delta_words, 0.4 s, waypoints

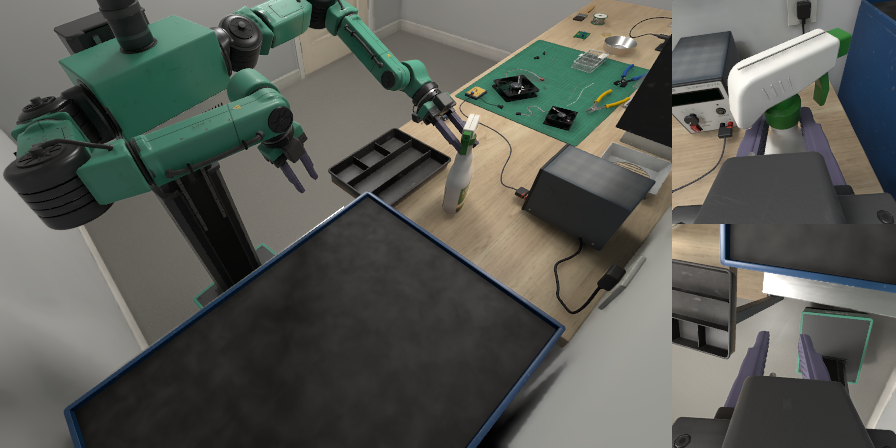R -107 510 552, 21 96 15, -69 26 -67, 30. L 267 556 688, 53 44 -72, -80 0 -60, 31. Camera 752, -7 76 64, 100 9 0

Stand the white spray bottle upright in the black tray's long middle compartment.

R left 1 tipaway 0 L up 17 near 1 tipaway 0 close 31
